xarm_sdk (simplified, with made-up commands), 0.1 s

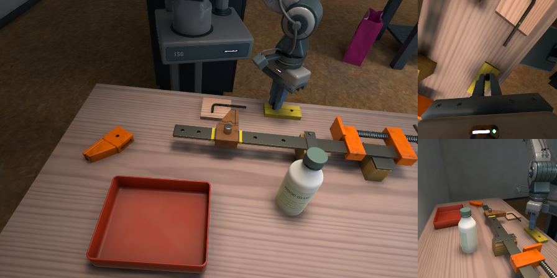R 547 149 37, 1 0 -100, -94 -35 -1, 12. Camera 1030 -160 475, -65 18 -74, 20 98 5
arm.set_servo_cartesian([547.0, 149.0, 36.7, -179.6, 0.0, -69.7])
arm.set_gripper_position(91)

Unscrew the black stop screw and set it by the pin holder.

arm.set_servo_cartesian([547.3, 149.3, 32.8, -179.6, 0.0, -69.7])
arm.set_gripper_position(61)
